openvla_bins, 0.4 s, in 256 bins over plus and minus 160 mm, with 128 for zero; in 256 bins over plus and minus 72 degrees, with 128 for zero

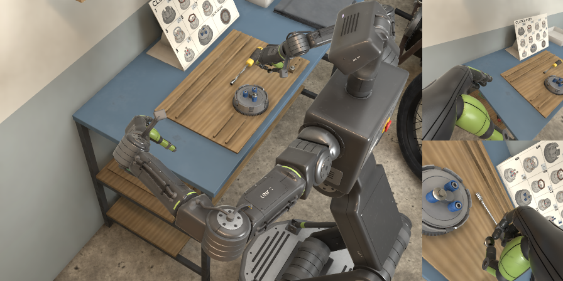R 220 -259 1919, 18 36 92, -92 -27 29, 4, tips 18 33 106, 18 62 108, 7 44 68, -10 41 60, -22 40 54. L -137 -17 1394, 50 18 85, 61 63 -49, 96, tips 15 12 123, 21 -106 124, 4 -106 125, -13 -107 122, -28 -104 102. Base. Camera 1434, 1 -63 -78

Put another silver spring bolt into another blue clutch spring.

97 160 116 128 114 110 6 127 127 128 128 128 128 128 128 128 128 128 129 128 128 128 128 128 128 128 128 128 255 128 128 128 128 128 128 128 128 128 128 128 128 128 128 128 128 128 128
